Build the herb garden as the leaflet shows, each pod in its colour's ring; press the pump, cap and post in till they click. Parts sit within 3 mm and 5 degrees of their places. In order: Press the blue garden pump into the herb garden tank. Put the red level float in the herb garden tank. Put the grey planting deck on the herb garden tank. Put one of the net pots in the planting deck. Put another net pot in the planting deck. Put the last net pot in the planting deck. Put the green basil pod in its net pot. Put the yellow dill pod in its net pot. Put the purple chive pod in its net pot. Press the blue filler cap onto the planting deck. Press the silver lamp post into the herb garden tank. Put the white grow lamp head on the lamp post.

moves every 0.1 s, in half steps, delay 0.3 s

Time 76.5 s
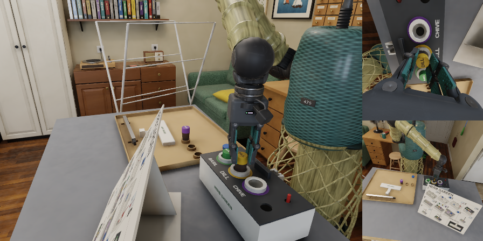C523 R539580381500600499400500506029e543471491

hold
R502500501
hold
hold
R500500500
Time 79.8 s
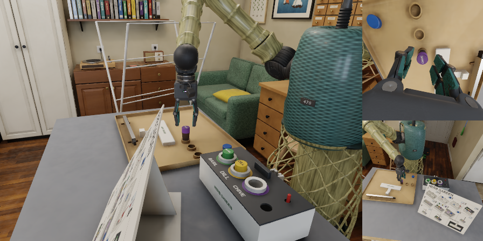C523 R506589463500600500401500511054e527467562

hold
R503510500499500502488
R502522501500500503500
R500530500
R501528498
R501518498
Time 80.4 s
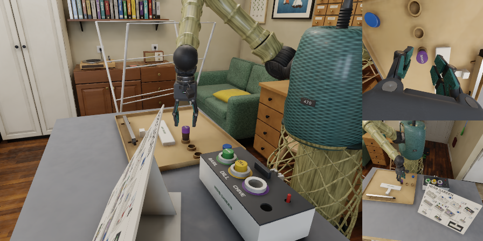C523 R506591463499600500401499511042e527467561

hold
R500498500500502500500
R502498501500502500487
Re496504505
hold
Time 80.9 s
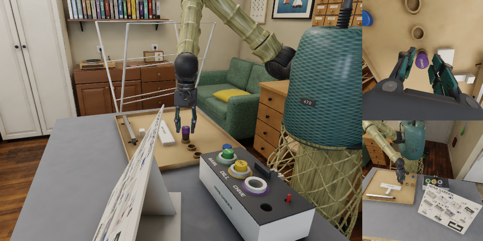C523 R506596463499600500401499511042e526468559

hold
R500500497500500500497
hold
R501500498500500500496
R502500501500500500490
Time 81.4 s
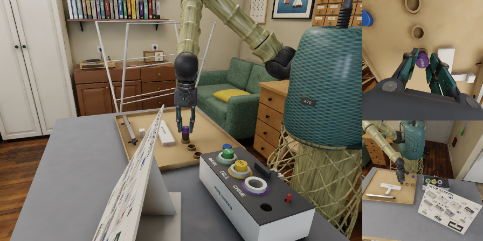C523 R506596463499600500401499512029e526469559

hold
R501494498500500500510
R500470497
R504444493500498500494
R514434470e517480498
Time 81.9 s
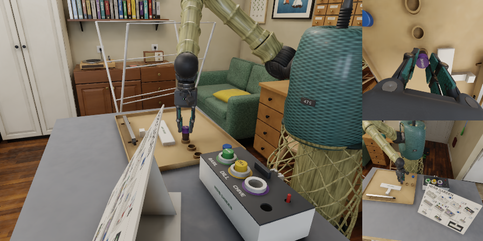C523 R506596463499600500401499512028e526468559

R523440444e514482470
R528448425e516480449
R531450417500498500500e515480440
R524466445
R509488479
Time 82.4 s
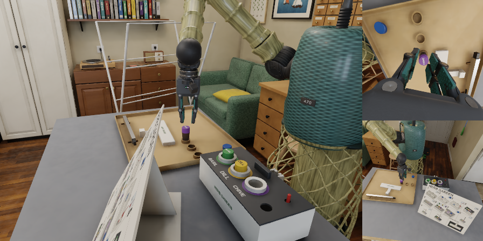C523 R509581454499600500401499511028e531463555

hold
R499500502
hold
hold
R489524530500500500511
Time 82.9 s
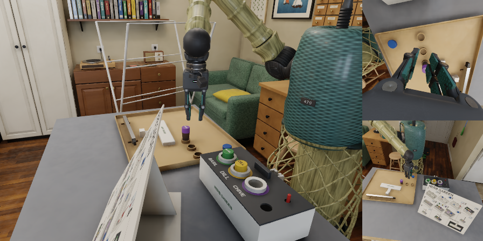C523 R512575445499600500401499511028e532461549

R476548561500500500522
R473556574e480526553
R476550568500500497503
R484538549
R490522528
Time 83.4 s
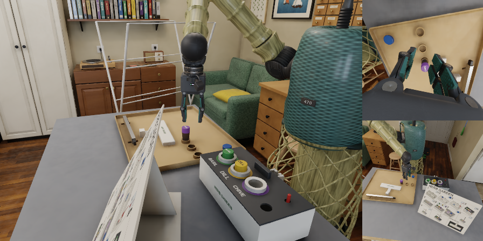C523 R510582453499600500401499510050e529464557

R498508512
hold
R500500500
hold
hold
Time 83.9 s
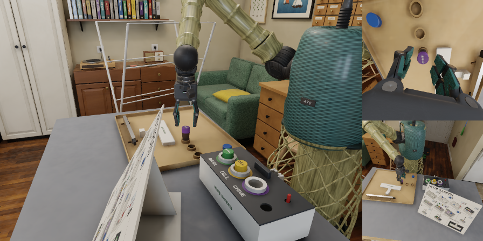C523 R506589463500600500401500510053e527467562

hold
R500510500500502503488
R500522500500504503500
R500528500
R500526500
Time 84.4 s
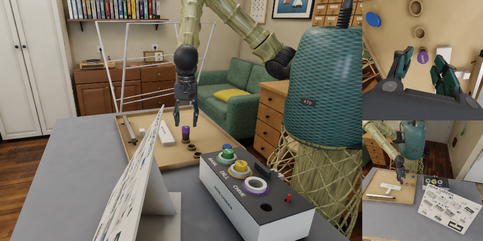C523 R506590463499600500401499511052e528467562

R500516500
hold
hold
R501500498500500500487
hold
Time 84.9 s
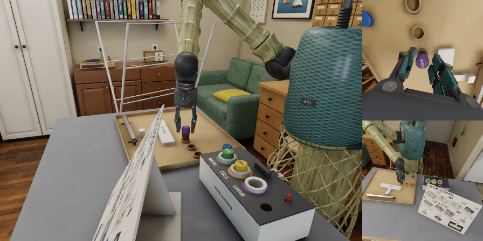C523 R506596463499600500401499512041e526468559

hold
hold
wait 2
R501468498e507492513
R504440493e516484521
R514432470e518478497
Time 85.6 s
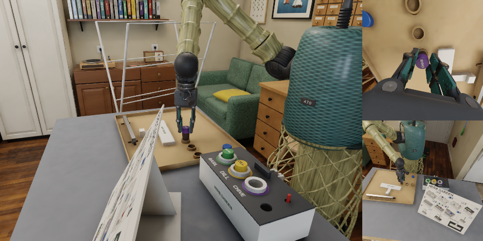C523 R506596463499600500401499512029e526468559

R523440444e517478467
R529446423502498501500e516478446
R533452418
R533452418500498500500
R533454416
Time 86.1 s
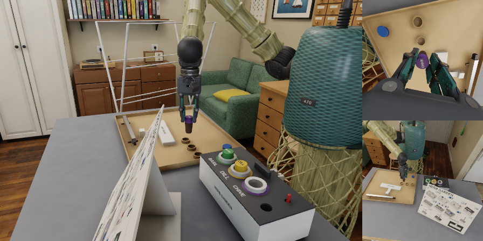C523 R510579452499600500401499512029e531463555

R534460411498498499500e512492435
R535464410e510496434
R535468413500498500500e514496429
R536470411500498500500
R536476408
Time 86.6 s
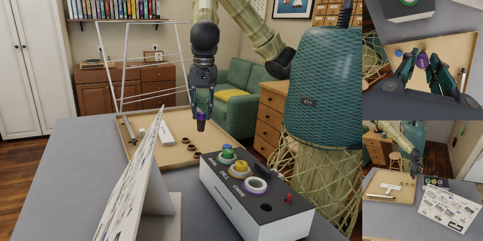C523 R519568428499600500401499510029e535459536

R536482408498498499500
R536486408e516512423
R537490407e518516421
R537496407499498502500e520518418
R539500405
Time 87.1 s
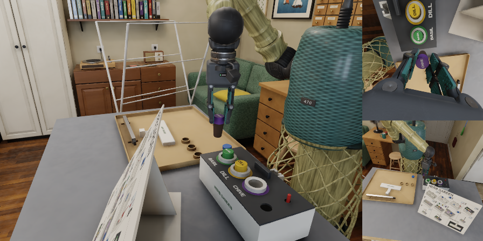C523 R529561403500600501400500508029e541459514

R537506407498498499500
R536512408498498499500
R532520413
R530526422499498502500e518538430
R519526451e507528457
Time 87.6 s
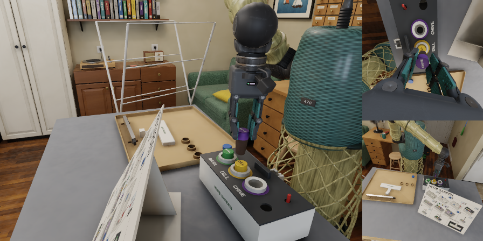C523 R540562377500600501400500507029e548466490

R507522482
R500510500497500500500
hold
hold
hold
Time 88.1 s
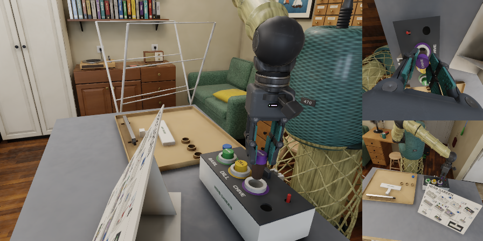C523 R544568366499600501400499506029e550472479

R500510500498500499500
R500522500
R500534500
R503542500
R503546500
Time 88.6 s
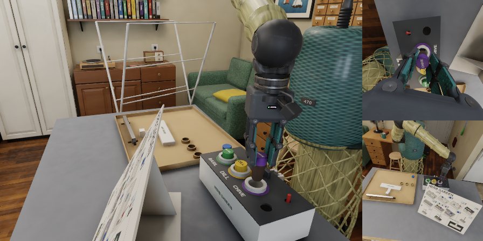C523 R544570366500600499400500506029e549472480

R500544500
R499536502
R500524500
R500512500
hold
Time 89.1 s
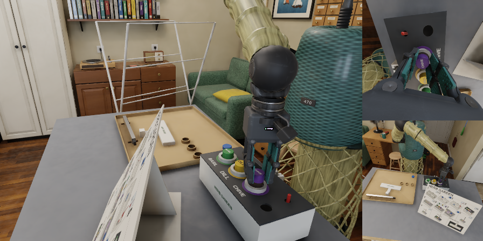C523 R544582366500600500400500506029e548476477

hold
hold
R502500501
R502502501500500497510
R500502500
R500502500500500500500
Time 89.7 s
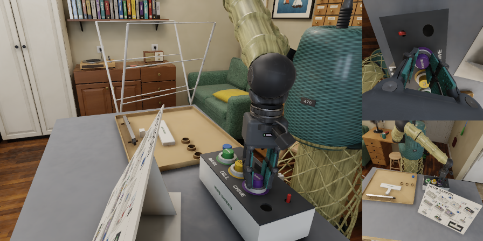C523 R544583366500600499400500506029e548477476

hold
hold
hold
hold
hold
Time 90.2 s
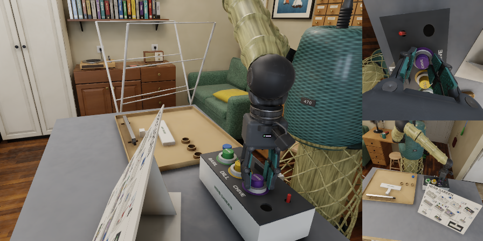C523 R545584366501600499400501506039e548477476

R500466513e496486520
R499438530500500500503e497466542
R499440561500498500500e492452563
R501460591e487448582
R499478605500498500500e484450593
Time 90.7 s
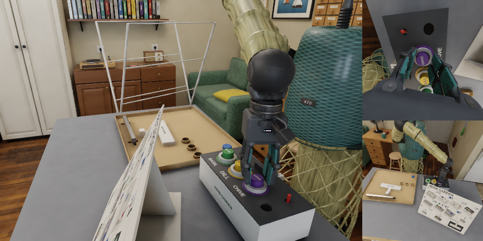C523 R544577369501600499400501506042e547474481

R498488607501496498504e485458591
R500500608503496500500e483466587
R500512608
R499524605501498498500
R499532605501496498505
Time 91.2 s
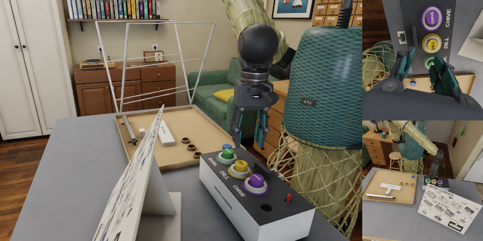C523 R544571396500600499400500503046e544461505

R500542601e484492567
R501548597503498500500e483498559
R499556592503498500500e485502550
R499562587502498501504e486504543
R499566584502498501500e485506534
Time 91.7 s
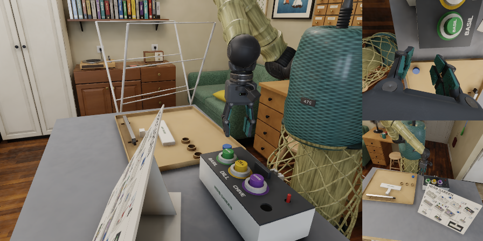C523 R544581424500600499400500500051e540457525

R499564577501498498500e487506525
R501548555501498498500e493506515
R502526530e496504505
R501510511e499502502
Re500500497
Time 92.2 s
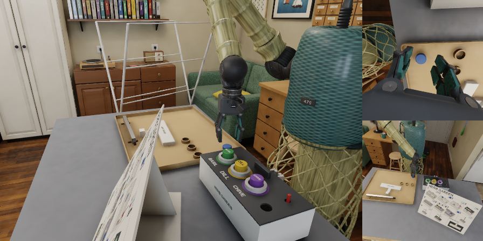C523 R543598445501600499400501498055e536458534

hold
hold
R501512496500500503489
R502522494
R502530494
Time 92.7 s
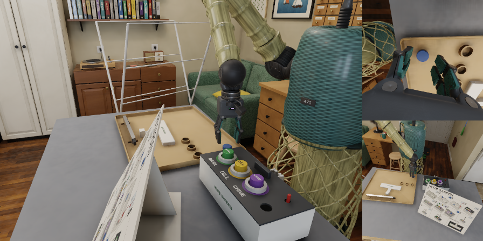C523 R543599447500600500400500498055e536459534

R501530498
R500518500
R500506500
R500500500499502502500
R502500501499502502460
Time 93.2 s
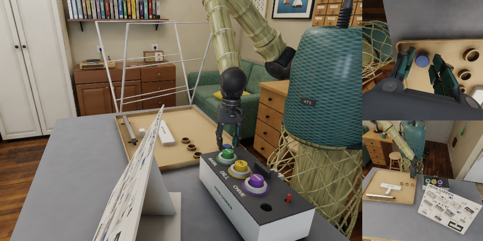C523 R544606446499600500400499498044e536460527

R500498500500500500460e495504506
R500498500500500500460
R500500500500500500490
R501500498500500500490
R501500498500500500490
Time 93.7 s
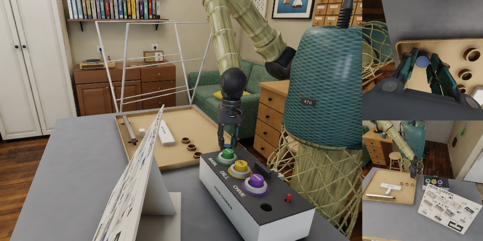C523 R543606446499600500400499499031e536460528

hold
hold
hold
hold
hold
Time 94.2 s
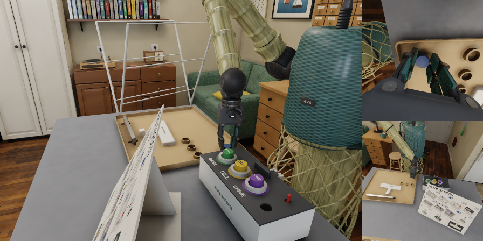C523 R544606446499600500400499499031e536460528

R501468498
R501436493
R501424473
R500428446500498500500e506494505
R499434425501498498500
R500438415501498498500
R504442410
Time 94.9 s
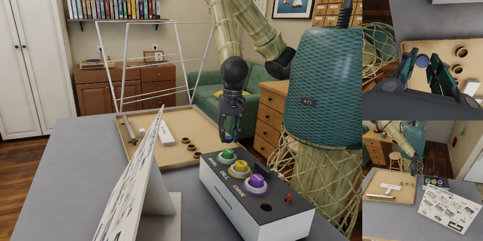C523 R544593442499600499400499499031e539456532

R503446404500498500500
R500452402e508510442
R501456400e506514438
R502464399497498500500e508518429
R502472396
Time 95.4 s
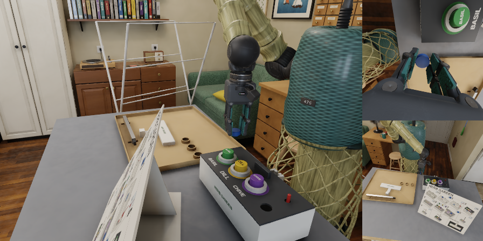C523 R544576418499600500400499497031e542457519

R500482392500498500500
R500490392500498500500
R500502392e514542413
R502508393497498500500e512548412
R502518393e516552410
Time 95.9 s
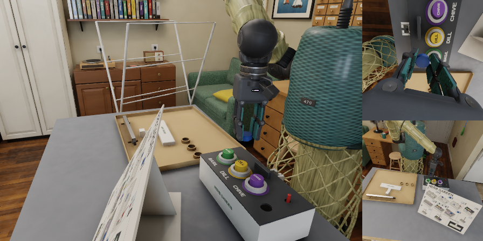C523 R544568389500600501400500495031e545464497

R501526395499498502500e519558410
R501536398e522566412
R502542406499498502500e523568418
R500536440
R499524476
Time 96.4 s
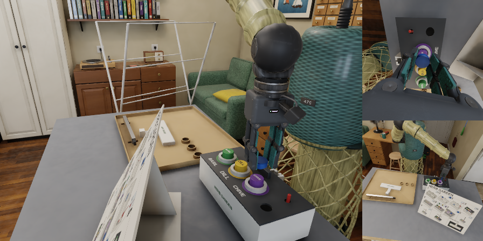C523 R545571363501600501400501494031e549476477

R498510496496500502500
R499504502
hold
hold
hold
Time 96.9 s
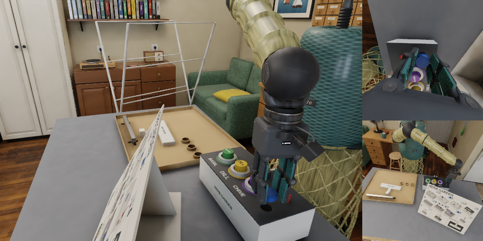C523 R545579349500600500400500493031e552487464

hold
hold
R499500502
hold
hold
hold
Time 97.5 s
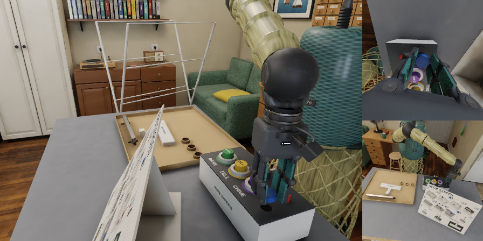C523 R545579349500600500400500493031e552487464

R503516500
R504532501
R502534501
R500526500
R502520501
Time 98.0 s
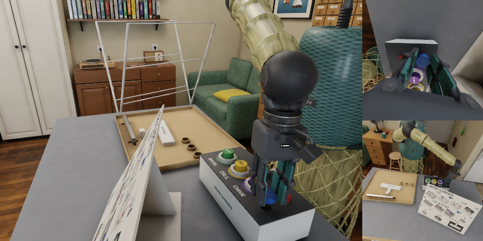C523 R545583349500600500400500493031e552488464

R502520501
R500516500
hold
hold
R500506500
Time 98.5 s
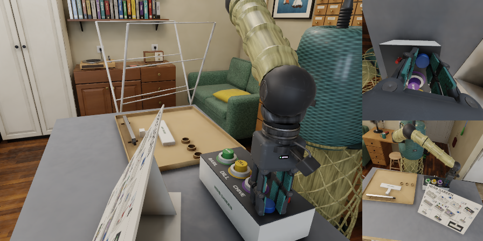C523 R545586349499600500400499493031e552489463

R500496500
hold
hold
R499496502
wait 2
R500498500
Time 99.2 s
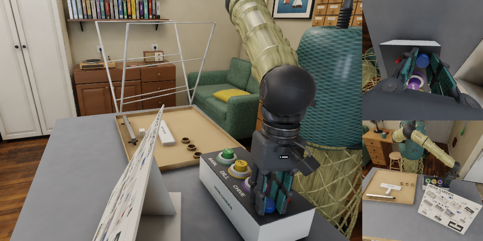C523 R545586349500600500400500493031e552489463

R500500500500500500511
hold
R500500500
hold
hold
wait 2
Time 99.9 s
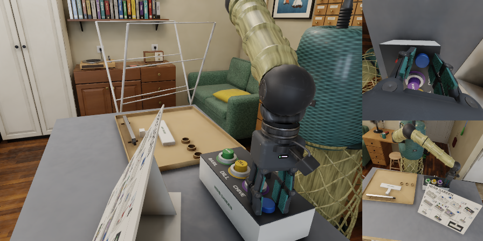C523 R545586349500600500400500493043e552489463

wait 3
R498466506502500501500e498490509
R492436516504498501500
R476436545509498502500
R462460572512496504497
R451474586515494504500
R444480594517494504500e475470552
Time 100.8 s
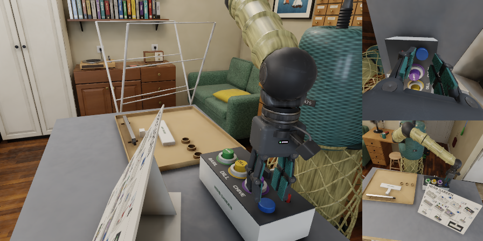C523 R543576354499600503400499492043e551484467

R443484595519496505500e475474552
R441486594519496505500e481476549
R441490591519494505500e483478546
R440494593519494505497e482482545
R438496592519494505500e483484543
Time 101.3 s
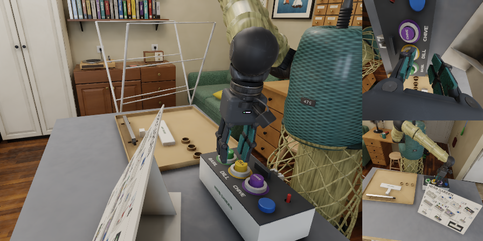C523 R528570379494598517401496487040e546474482

R435500592519494505496e483488540
R435502589519494505500e484490539
R437506590519496505500e484494536
R434510591519496505500
R431514588520494504500
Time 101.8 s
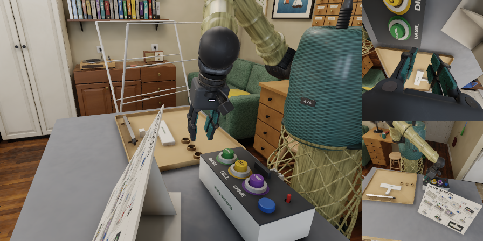C523 R511570404488594532402494480035e541470494

R431516585519494502500e480504528
R432520584517496504496e477506528
R431522585519496505500e480508525
R430524582520494504500e482512519
R432528581519494502500e479516516
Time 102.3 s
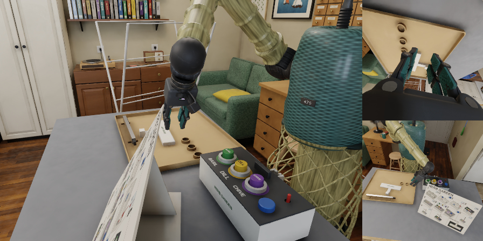C523 R492573428483587547403494475031e535470504

R430532580517496504500e477518515
R428534578517496504500e478522511
R428536576517496504497e478524508
R429540574517494504500e475528505
R428542573517494504500e473532504
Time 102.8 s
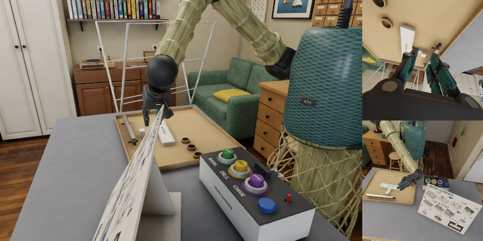C523 R473581450479577560405497471031e529474509

R429544571517496504500e473536501
R433542567516496503500e476538498
R452532546512496502500e483528499
R471518526506498502500
R490506510
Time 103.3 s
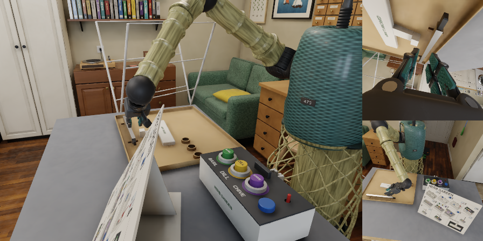C523 R453592469475567570406500467028e522483510

hold
R500500500
hold
R502502501
R504512501502500501500
R506526505502502501500
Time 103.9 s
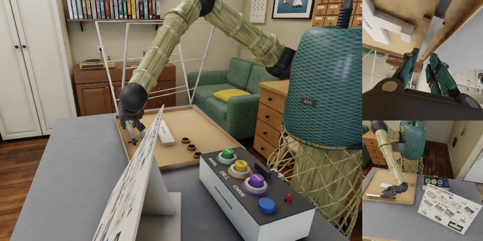C523 R450594473474565572406500466028e521485510

R505536504
R502536501
R501522498
R501506498
hold
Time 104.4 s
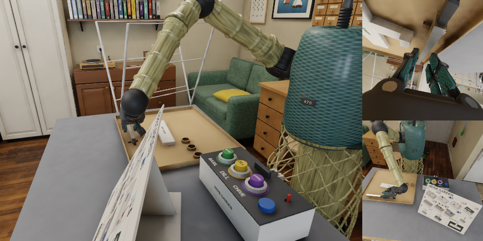C523 R450601474474564572406500467028e520489508

R500498500500500500472
R500500500
hold
hold
hold
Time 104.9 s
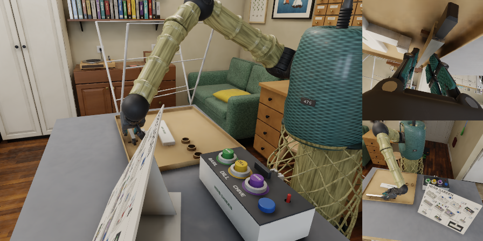C523 R450602474474564572406499467022e520489508

hold
R505468497498500499500e506482515
R513436490496500499500e514462527
R534422474487500497500e521446535
R558426457479500494500e522444539
R569432448475500490500
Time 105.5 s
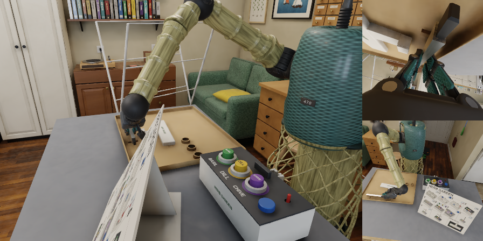C523 R451598473474565572406500467013e521485511

R569434448473500489500
R570434446473502489500
R572436443473502489500e516466544
R574440441472500490500e512472546
R575442443470500489500
